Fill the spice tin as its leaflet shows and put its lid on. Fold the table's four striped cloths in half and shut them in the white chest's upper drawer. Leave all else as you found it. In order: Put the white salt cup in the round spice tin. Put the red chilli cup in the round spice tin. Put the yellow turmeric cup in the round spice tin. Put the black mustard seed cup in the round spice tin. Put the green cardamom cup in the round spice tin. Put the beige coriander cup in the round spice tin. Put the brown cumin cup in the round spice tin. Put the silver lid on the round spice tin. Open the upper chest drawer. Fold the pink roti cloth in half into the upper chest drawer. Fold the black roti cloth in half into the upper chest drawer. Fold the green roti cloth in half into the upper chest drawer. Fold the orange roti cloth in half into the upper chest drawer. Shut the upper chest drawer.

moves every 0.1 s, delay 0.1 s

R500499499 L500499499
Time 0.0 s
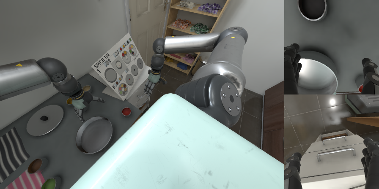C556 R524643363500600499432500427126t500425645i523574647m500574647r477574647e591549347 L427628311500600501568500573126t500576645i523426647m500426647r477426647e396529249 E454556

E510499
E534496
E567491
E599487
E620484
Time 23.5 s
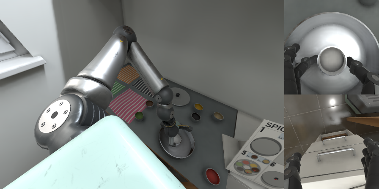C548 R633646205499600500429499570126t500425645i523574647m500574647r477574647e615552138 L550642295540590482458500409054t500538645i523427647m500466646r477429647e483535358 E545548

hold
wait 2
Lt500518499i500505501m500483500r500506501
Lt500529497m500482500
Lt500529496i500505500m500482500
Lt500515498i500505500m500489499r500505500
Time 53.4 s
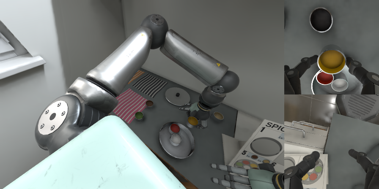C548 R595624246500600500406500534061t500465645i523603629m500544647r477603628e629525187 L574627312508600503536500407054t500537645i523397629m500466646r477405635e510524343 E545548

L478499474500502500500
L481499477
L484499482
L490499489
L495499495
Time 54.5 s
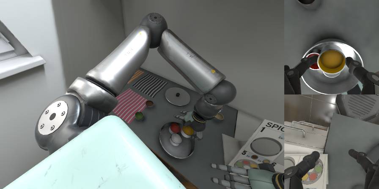C548 R595624246500600500406500534061t500465645i523603629m500544647r477603628e629525187 L566628301508600503535500406054t500537645i523397629m500466646r477405635e510524342 E545548

L500504499
L500505499
L499506500
L499506500
L499506500
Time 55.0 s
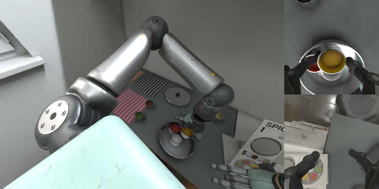C548 R595624246500600500406500534061t500465645i523603629m500544647r477603628e629525187 L566631301508600503535500406054t500537645i523397629m500466646r477405635e511526342 E545548

hold
L499501500
hold
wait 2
L498500500
L498501500
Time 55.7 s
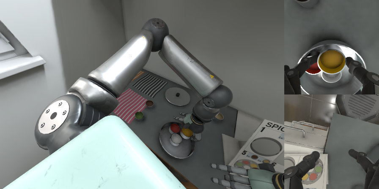C548 R595624246500600500406500534061t500465645i523603629m500544647r477603628e629525187 L566632301508600503535500406054t500537645i523397629m500466646r477405635e511527343 E545548

L499503500
L499505499
L499506499
L498506500
L498507500
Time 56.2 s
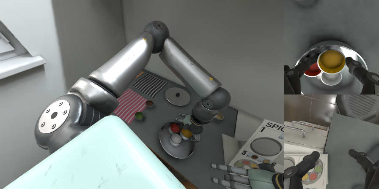C548 R595624246500600500406500534061t500465645i523603629m500544647r477603628e629525187 L566635301508600503535500406054t500537645i523397629m500466646r477405635e512529343 E545548

L499507500
L499506500
L499506500
L499506499
L499505499
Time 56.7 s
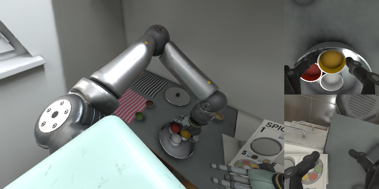C548 R595624246500600500406500534061t500465645i523603629m500544647r477603628e629525187 L566639301508600503535500406054t500537645i523397629m500466646r477405635e513532343 E545548

L499504500
hold
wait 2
Lt500508500i500499499m500494500r500497498
Lt500512500
Lt500512500m500493500
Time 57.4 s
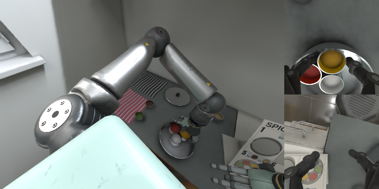C548 R595624246500600500406500534061t500465645i523603629m500544647r477603628e629525187 L566640301508600503535500406058t500540645i523397628m500465646r477403634e514533343 E545548

L498500500t500507499m500496500r500497498
Lt500499500m500500501
Lt500496500m500502500
Lt500495500m500504500r500497498
Lm500502500r500497497
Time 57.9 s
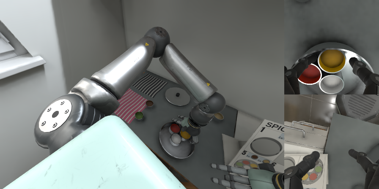C548 R595624246500600500406500534061t500465645i523603629m500544647r477603628e629525187 L566641301508600503535500406066t500545645i523396628m500462647r477400632e514533343 E545548

hold
Lr500497498
Lr500497498
hold
L499499500r500498498
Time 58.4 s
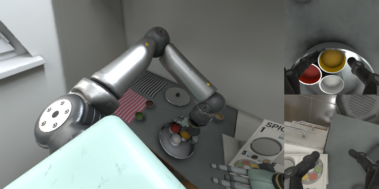C548 R595624246500600500406500534061t500465645i523603629m500544647r477603628e629525187 L566641301508600503535500406063t500543645i523396628m500463647r477398630e514533343 E545548

L499496500r500497498e501496498
L499492500r500497498e500491497
L499486500e497490499
L499481500r500499499
L499477500r500498498
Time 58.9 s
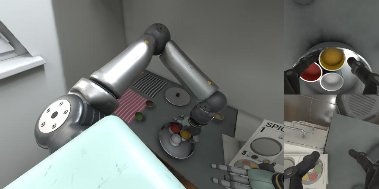C548 R595624246500600500406500534061t500465645i523603629m500544647r477603628e629525187 L566637301508600503535500406063t500543645i523396628m500463647r477396628e512528342 E545548

L499478500
L499484500
L499490500r500498498
hold
hold
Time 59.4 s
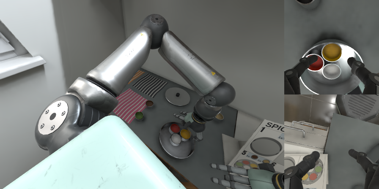C548 R595624246500600500406500534061t500465645i523603629m500544647r477603628e629525187 L566628301508600503535500406063t500543645i523396628m500463647r477395626e510524342 E545548

Lr500499499
hold
Rt500493500i500499501m500496500r500499501 L498499500i500501501m500496500r500503503
R498499500t500490500m500500499 Lt500503501m500493500
R498499502500501500500t500487500m500504500 L497499501500499500500t500506501m500490500
R497499507500502500500 L493499503500495500500t500506500
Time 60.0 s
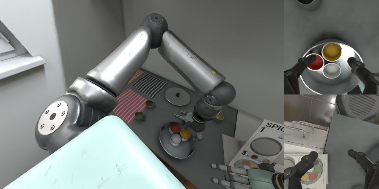C548 R594624246500600500406500535071t500456646i523602629m500545647r477602629e629525187 L565628301508600503536500407074t500546645i523397629m500455647r477397629e510524342 E545548

R495499512500503500500t500493499 L488499506500490500500
R493500516500505500500 L483498508500486500500
R493500519500506500500 L481498509500484500500
R493500520500505500500t500499500 L480498509499483501500
R493499520500505499500e496495526 L480499510499483501500
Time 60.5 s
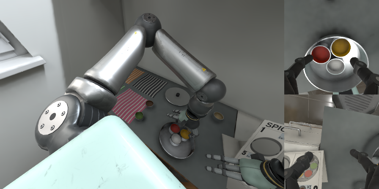C548 R592624256500600500410500543079t500451645i523602629m500547647r477602629e629524198 L556627305506600504561499421079t500549645i523397629m500453647r477397629e504525346 E545548

R493500520500506499500e496495525 L480499510499483501500
R492500520500506500500e496498523 L480498510500483501500
R492500520500506500500 L480498510500482501500
R493500519500506500500 L480498509500483501500
R493500520501506500500 L480498509499483501500
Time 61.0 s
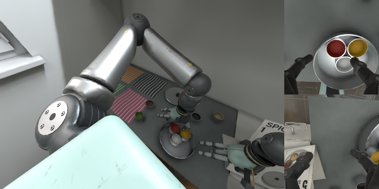C548 R588624267500600499415500553079t500450645i523602629m500547647r477602629e626522210 L546627311503600504583500444079t500549645i523397629m500453647r477397629e494525351 E545548

R493499520501505500500 L480498509499483500500
R493499520500505500500 L480499509500483501500e482499507
R493500520500506500500 L480498510500483501500e482499505
R494501520501506500500 L480498509499482501500e480501506
R495501520501506500500 L479499509499482501500
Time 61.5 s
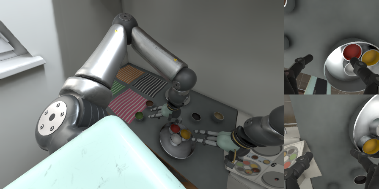C548 R585625277500600500421500561079t500450645i523602629m500547647r477602629e623523221 L536626316501600503596500472079t500549645i523397629m500453647r477397629e483526355 E545548

R497501523500506500500 L479500510500482500500
R499501525500506500500 L479501509500483500500
R501501527501506500500 L478501509500483500500
R503502526501506500500 L478501508500483500500
R504503527500506500500 L477502508499483500500
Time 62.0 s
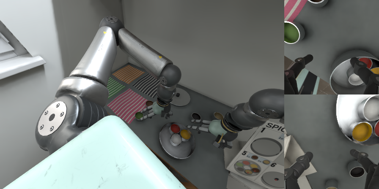C548 R586627293500600500429500571079t500450645i523602629m500547647r477602629e619525232 L523628321501600503600499508079t500549645i523397629m500453647r477397629e469529358 E545548

R504503527500506500500e488503521 L477502508499483500500
R504503527501506500500 L477502509500483500500
R504502528501506500500 L477502508500483500500
R503502527500506500500 L478502508500483500500e473505499
R504503527500506499500 L478502508500482501500
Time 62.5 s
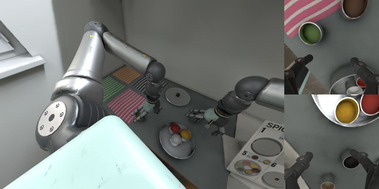C548 R587628307500600499437500578079t500450645i523602629m500547647r477602629e612528243 L512629326500600502593499537079t500549645i523397629m500453647r477397629e453532358 E545548

R504503527501506500500 L478501508499483500500
R504503527501506500500 L477502508499483500500
R504502526501506500500 L478502508500483500500
R503502525501506500500 L479501508500483500500
R504502522501505500500 L481501507500485500500
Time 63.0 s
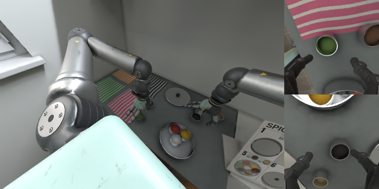C548 R590630322499600500446500584079t500450645i523602629m500547647r477602629e604532253 L500630331501600500576499565079t500549645i523397629m500453647r477397629e435538355 E545548

R503501517500504499500 L485501505500489501500
R502500510 L492500502500493501500
R500500504 L496499500
L499499499
hold
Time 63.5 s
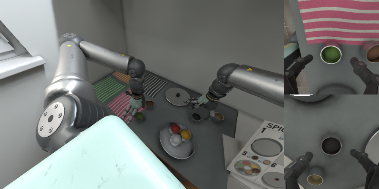C548 R590631328500600499450501586079t500450645i523602629m500547647r477602629e600534258 L496631333500600500568500573079t500549645i523397629m500453647r477397629e430541353 E545548

hold
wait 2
R500499498
R501499497 L501499498
hold
R501499498 L501499498
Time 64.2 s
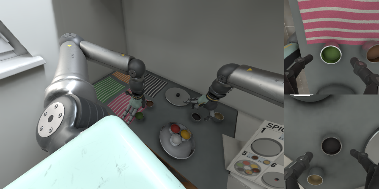C548 R591631327500600500449501586079t500450645i523602629m500547647r477602629e600534257 L496631333500600500568500573079t500549645i523397629m500453647r477397629e430541354 E545548

hold
hold
R500501498t500502500m500499500 L500500499t500497500m500501500
R500504498 L500502498t500498500
R500508498t500505500i500498501m500493500r500498502 L501506497t500494500i500502502m500507500r500501501
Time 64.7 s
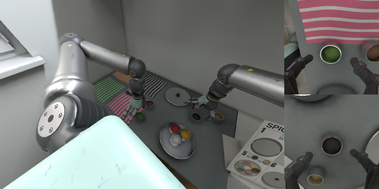C548 R591632327500600500449500586077t500452645i523602629m500546647r477602629e601534257 L496632333500600500568500573077t500548645i523397629m500453647r477397629e431541354 E545548

R499510499t500501500i500501500m500499500r500501500 L501508497t500499500i500500501m500501500r500501500
R499511499t500499500 L501509497t500501500m500501500
R500512499t500505500i500500501m500493499r500499501 L501509497t500495500i500502502m500508499r500501501
R500513499t500499500i500501500m500499500r500499500 L501510497t500501500i500501500m500501500r500497498
R500512499t500501500m500498500 L501511498t500498500i500499499m500503500
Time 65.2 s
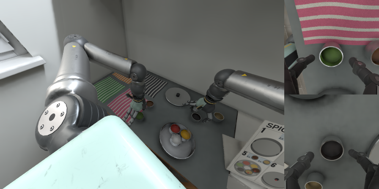C548 R591639327500600499450501586069t500454645i523602629m500541646r477600631e600539259 L497637332500600500568500573068t500545645i523400631m500460646r477400632e433542355 E545548

R499512499m500503500r500503497e498506503 L500512498t500501500i500497497m500497500e505502501
R499512498t500501500r500502498 L500511499e502501502
R500508498 L500507499
R501504499i500502498 L500504498
Lm500499500
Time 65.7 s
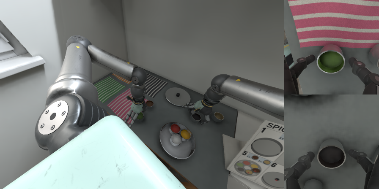C548 R591644327500600500449500586071t500454645i523601631m500543646r477598633e600541259 L497642332500600500568500573071t500545645i523400631m500457646r477399631e435543356 E545548

Rr500502498
R500499498
hold
Rt500501500i500502498m500498500r500506495 Lt500498500i500497498m500502500
Rt500505500m500495500 Lt500495500m500505500
Rt500508500m500491500 Lt500491500m500509500
Rt500510500m500495500 L500499499t500495500m500505500
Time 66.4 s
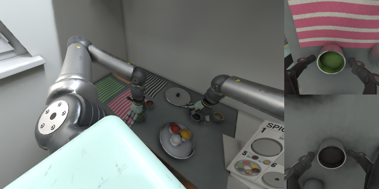C548 R591644327500600500449500586064t500458645i523600631m500539647r477601630e600541259 L497642332500600500568500573064t500542645i523398630m500461646r477399631e435543356 E545548

Rt500505500m500495500 Lt500495500m500505500
Rt500505500m500496500 Lt500495500m500504500
Rt500503499i500501499m500493499 Li500501501m500506499r500499499
Rt500509498i500499501m500486497r500497503 Lt500492499i500505505m500514498r500501501
Rt500513497i500495504m500479495r500493506 Lt500487497i500506505m500521495r500505504
Ri500493505m500480496r500492506 Li500506505r500507506
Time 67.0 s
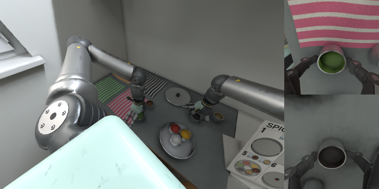C548 R591644327500600500449500586054t500463645i523598633m500535646r477600632e600541259 L497642332500600500568500573054t500537645i523401632m500466646r477401633e435543356 E545548

Rt500514498i500493506m500479496r500493506 Lt500485497i500506505m500521495r500508506
Ri500493505r500494505 Li500506505r500506505
Ri500493504r500493504 Li500507505r500506504
Ri500494504r500495504
Ri500495503
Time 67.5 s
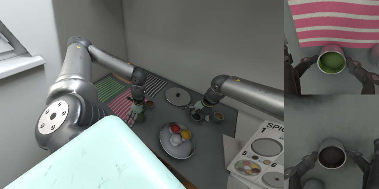C548 R591644327500600500449500586053t500464645i523587641m500535646r477587641e600541259 L497642332500600500568500573053t500537645i523410639m500466646r477413641e435543356 E545548

Ri500494503 Li500497498r500497498
Ri500496502 Li500495496r500497498
Li500495496
Ri500497501 Li500496497r500497498
Li500493495
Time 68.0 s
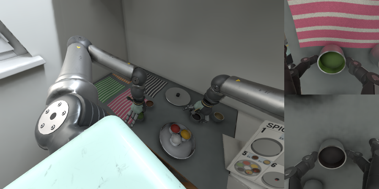C548 R591644327500600500449500586053t500464645i523581644m500535646r477587642e600541259 L497642332500600500568500573053t500537645i523405635m500466646r477415642e435543356 E545548

Li500493495r500497498
Ri500497501 Lr500497498
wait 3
Ri500508496m500479495r500503498
hold
Ri500508496
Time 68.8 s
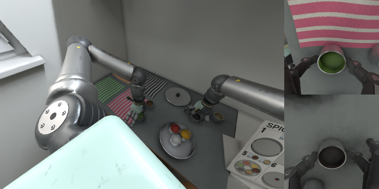C548 R591644327500600500449500586053t500464645i523581643m500535646r477587641e600541259 L497642332500600500568500573053t500537645i523400632m500466646r477414642e435543356 E545548

Ri500508496r500503498
Ri500508495
Ri500508495r500503498
Ri500507495r500503498
Ri500507495r500503498
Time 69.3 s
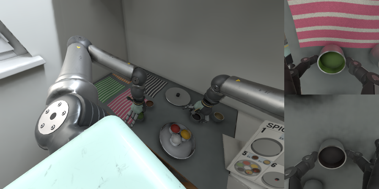C548 R591644327500600500449500586053t500464645i523594636m500535646r477590639e600541259 L497642332500600500568500573053t500537645i523400632m500466646r477414642e435543356 E545548

hold
hold
L500498499
L500497499
L501492498
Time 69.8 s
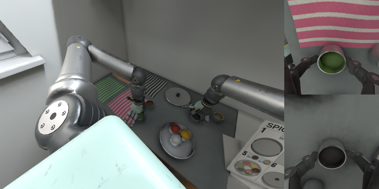C548 R591644327500600500449500586053t500464645i523598633m500535646r477592638e600541259 L497642332500600500568500573053t500537645i523400632m500466646r477414642e434543356 E545548

L501487498
L501482499
L502478499
L503477498
L504480496500499500500
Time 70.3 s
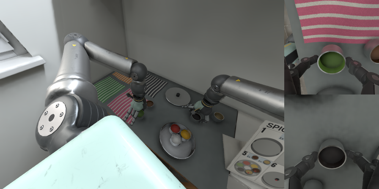C548 R591644327500600500449500586053t500464645i523598633m500535646r477592638e600541259 L498631331500600500568500573053t500537645i523400632m500466646r477414642e433540355 E545548

L509484493
L516489488500499500500
L523494483500498500500e536484507
L527498479500498500500e544484507
L528499477500498500500e547487505
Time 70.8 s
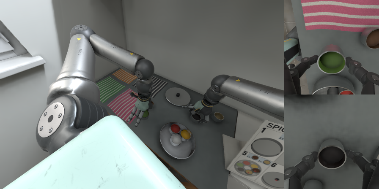C548 R591644327500600500449500586053t500464645i523598633m500535646r477592638e600541259 L507628325500600500566500575053t500537645i523400632m500466646r477414642e448533357 E545548

L528499477500497500500
L527499478500497500500
L527499478500498500500
L528499478500498499500
L527499478500497499500
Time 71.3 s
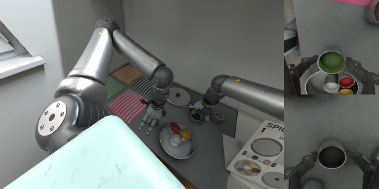C548 R590644327500600500449500586053t500464645i523598633m500535646r477592638e600541259 L522628313500600500562500578053t500537645i523400632m500466646r477414642e472529357 E545548

L527499479500497500500e539494492
L527499478500498500500
L524499481500498500500
L519499484
L512499490500499499500
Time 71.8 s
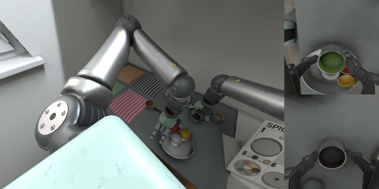C548 R590644327500600500449500586053t500464645i523598633m500535646r477592638e599541260 L536628303499600500559500581053t500537645i523400632m500466646r477414642e491527353 E545548

L505499495
hold
hold
hold
hold
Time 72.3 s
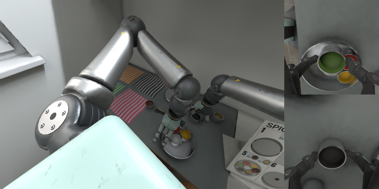C548 R590644327500600500449500586053t500464645i523598633m500535646r477592638e599541259 L537628302500600500559500581053t500537645i523400632m500466646r477413642e492527352 E545548

L500500499i500496496r500493495
L500501500
L501502501i500496496
L501504501i500495496r500493495
L500506500
L500506499i500497497r500494495
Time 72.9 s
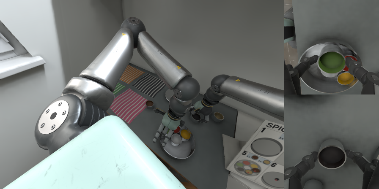C548 R590644327500600500449500586053t500464645i523598633m500535646r477592638e599541259 L537630303500600500559500581053t500537645i523397628m500466646r477407637e493529353 E545548

L500504499
L500502499
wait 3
Li500501501r500494495
hold
hold
Lr500494495
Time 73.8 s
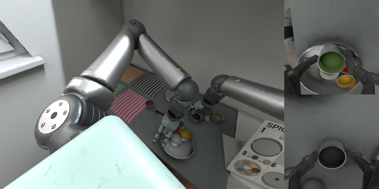C548 R590644327500600500449500586053t500464645i523598633m500535646r477592638e599541259 L538631303500600500559500581053t500537645i523396628m500466646r477406636e493530353 E545548

Lr500494495
Lr500494495
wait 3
L499500499
hold
L499500498
L499501498
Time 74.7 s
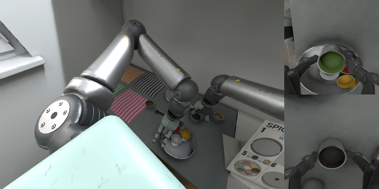C548 R590644327500600500449500586053t500464645i523598633m500535646r477592638e599541259 L537632303500600500559500581053t500537645i523397628m500466646r477404635e493530353 E545548

L499504498
L499506499
L500506499
L500505499
L500506499
